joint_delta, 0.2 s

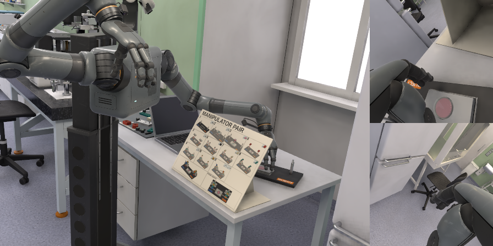R joints 107 142 -74 112 -72 87 -173, 338 -447 532, 0 0 -100, 98 -19 0, 96, tips 17 -13 122, 29 106 123, 6 107 125, -18 107 121. L joints 11 44 -8 92 70 -70 -45, 555 339 59, 0 1 -100, -61 79 1, 96, tips 17 13 122, 29 -103 124, 6 -107 124, -13 -40 66. Torso joints 679. Base. Camera 813 -1224 715, -37 88 -31, 91 41 7

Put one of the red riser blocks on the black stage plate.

R500501500500500500500500t500500500i500500500m500500500r500500500 L494509509518505490510490t500492502i499510500m500512500r500500500 B500500500
